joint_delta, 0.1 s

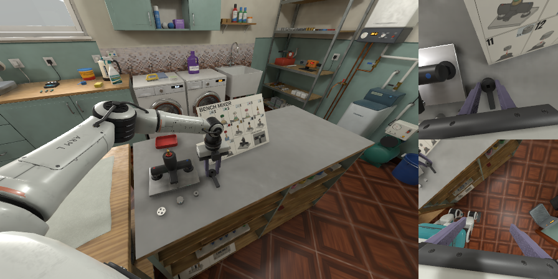R joints 10 132 23 109 -39 102 -150, 290 -332 431, 0 0 -100, 0 -100 0, 128. L joints 88 25 -111 68 -84 69 -98, 559 185 18, 0 0 -100, 65 -76 -1, 40. Torso joints 376. Base. Head 22 38. Camera 150 33 558, 73 30 -62, 38 -93 0

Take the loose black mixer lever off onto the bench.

R497501500499500499499500 L496500500499497494500516 B500500500 E499500
